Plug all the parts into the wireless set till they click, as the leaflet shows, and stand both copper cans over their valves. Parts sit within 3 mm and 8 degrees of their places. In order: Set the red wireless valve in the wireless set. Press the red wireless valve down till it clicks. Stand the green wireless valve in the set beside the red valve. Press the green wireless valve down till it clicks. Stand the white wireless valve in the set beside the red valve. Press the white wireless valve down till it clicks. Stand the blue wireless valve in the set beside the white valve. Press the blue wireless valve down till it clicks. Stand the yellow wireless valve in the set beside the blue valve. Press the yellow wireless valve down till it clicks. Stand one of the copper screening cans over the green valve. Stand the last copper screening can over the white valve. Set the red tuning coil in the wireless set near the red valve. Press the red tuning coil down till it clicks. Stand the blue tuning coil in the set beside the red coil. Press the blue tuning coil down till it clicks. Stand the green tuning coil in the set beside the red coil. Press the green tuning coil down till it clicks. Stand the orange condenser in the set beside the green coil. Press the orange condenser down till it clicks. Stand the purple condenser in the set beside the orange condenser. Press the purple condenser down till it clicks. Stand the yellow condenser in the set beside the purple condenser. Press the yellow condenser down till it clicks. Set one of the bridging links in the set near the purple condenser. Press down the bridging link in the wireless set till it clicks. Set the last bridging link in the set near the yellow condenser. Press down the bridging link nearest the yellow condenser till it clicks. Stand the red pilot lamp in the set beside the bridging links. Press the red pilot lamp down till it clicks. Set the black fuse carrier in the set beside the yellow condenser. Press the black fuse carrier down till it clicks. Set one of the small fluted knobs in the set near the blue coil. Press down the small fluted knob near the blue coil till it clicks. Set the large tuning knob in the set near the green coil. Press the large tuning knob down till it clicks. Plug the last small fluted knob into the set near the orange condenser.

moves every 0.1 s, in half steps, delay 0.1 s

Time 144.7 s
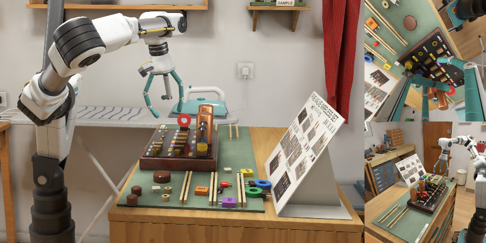C514 R491585626516597518469487594079t500553654i537521700m463522700e439522535

R500466500499496498500
R511460495498492497500
R528470487495486496500
R555492473493476493500
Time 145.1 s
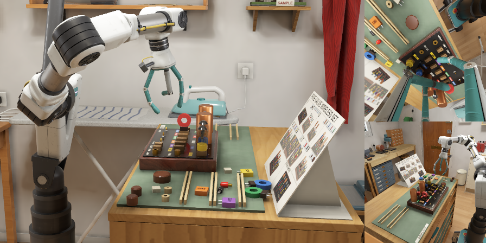C514 R492581625516597518467488594079t500553654i537521700m463522700e438521535

R581512459489466491500
R605530444486454488500
R618542435482442486500e535540497
R627550430478432484500
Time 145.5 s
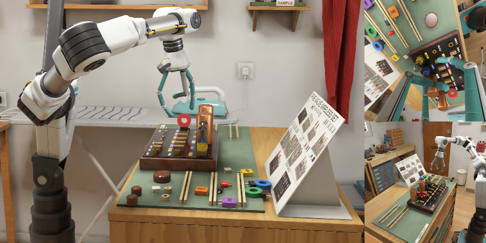C514 R505583618518597516448496585079t500553654i537521700m463522700e442525535

R631556428476428483500
R632558430474424484500
R632560430474422484500
R632562430472422485500e547542518
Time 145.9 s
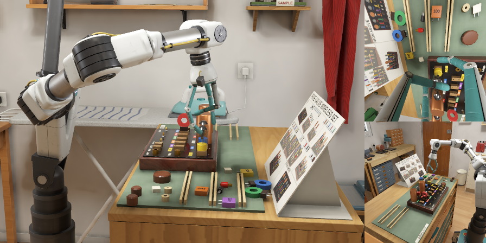C514 R527592606520597511419510558079t500553654i537521700m463522700e448531536

R629562429472426485500e548540522
R627564430473430487500e548540525
R622564434475436489500
R607562443479448491500
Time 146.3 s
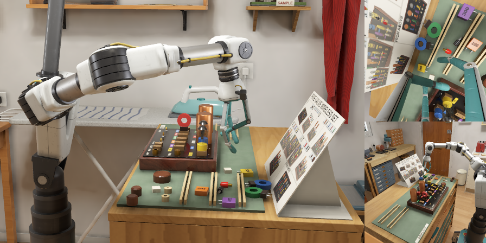C514 R548603593523597506404521519079t500553654i537521700m463522700e457538539

R588558454484460492500
R559554472488472494500
R534550485
R515536497
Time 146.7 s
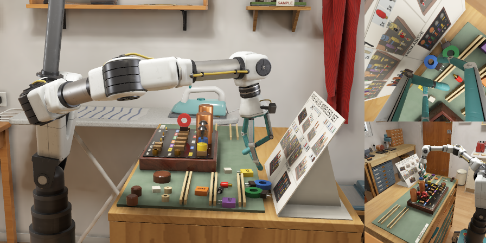C514 R562613586525597503403525495079t500553654i537521700m463522700e464544544

hold
hold
hold
hold
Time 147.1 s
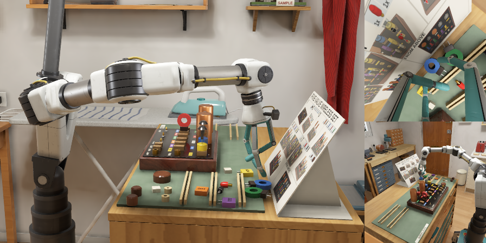C514 R564616585526597502404526493079t500553654i537521700m463522700e465546544

hold
hold
R497496500
hold
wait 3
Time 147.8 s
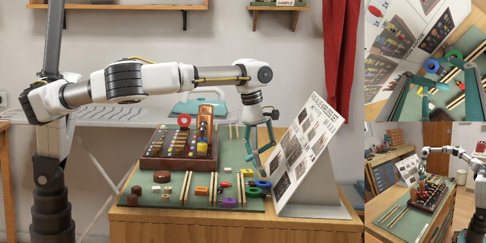C514 R564616585526597502404526493079t500553654i537521700m463522700e465546544

R498504501500498500500
R498512501
R501526502500496503500
R504534502
R504542502500498503500
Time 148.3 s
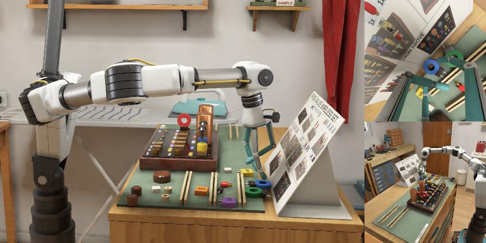C514 R564619585525597503404525492079t500553654i537521700m463522700e465547544

R504542502500498503500
R501536502
R502528503
hold
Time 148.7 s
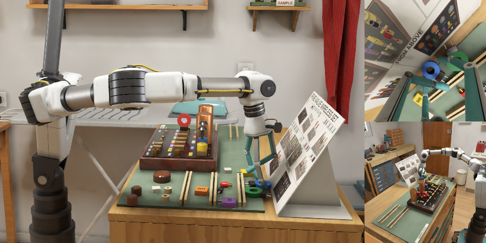C514 R565626585523597503403524491079t500553654i537521700m463522700e467551544

hold
R497500502
hold
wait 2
Ri480489500m520488500
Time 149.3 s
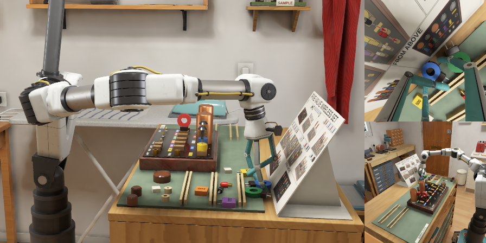C514 R565628585524597503403524491079t500553654i537521700m463522700e467552545

Ri483490502m517490502
Ri483490501m517490501
Ri480492500m520491500
Ri476493498m523492498
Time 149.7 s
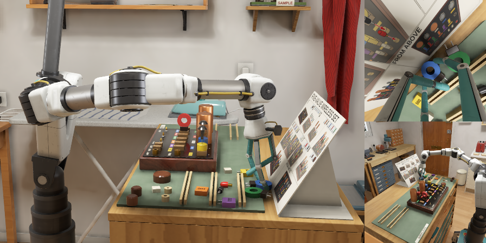C514 R565627585523597503403524491065t500553654i529513703m471514703e467552545

hold
Ri477495496m523495496
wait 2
R492484503500504500500
R485466506500510500500
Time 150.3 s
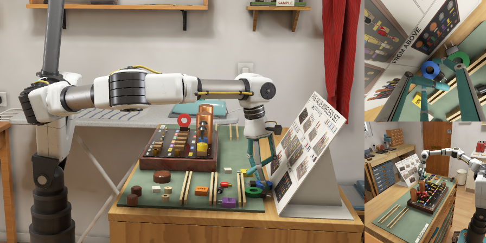C514 R565627585523597503403524491064t500553654i528512705m471513705e467552545

R477448519501524502500
R472440537504540505500
R474446566504564509500e520454548
R478458592504586512500
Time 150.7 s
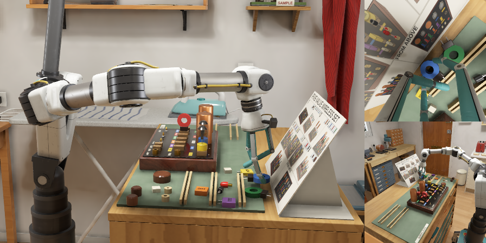C514 R562621587523597501403523502064t500553654i528512705m471511705e466548545

R477468612501606512500
R476476624500618510500
R473482630497624507500
R473486633495626504500
